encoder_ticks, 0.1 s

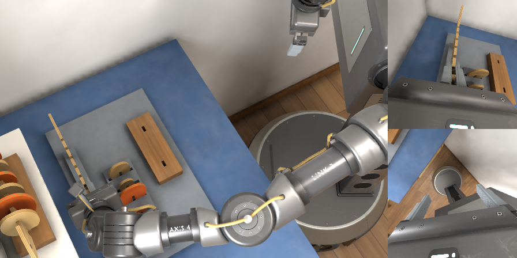R joints 153 -14 -93 101 -67 61 -146, 275 62 388, 1 -23 -97, -9 -97 23, 110. L joints 75 36 -72 39 -58 33 -145, 739 313 106, 40 -72 -57, -87 -49 0, 6. Torso joints 721. Base. Camera 495 737 1277, -1 -44 -90, -100 0 1
3789,1883,988,3200,1283,2739,391,110,2903,2454,1234,2491,1393,2418,396,6,721,0,0,2048

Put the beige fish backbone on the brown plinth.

3789,1883,989,3201,1283,2739,392,110,2916,2466,1246,2518,1380,2403,411,0,721,0,0,2048
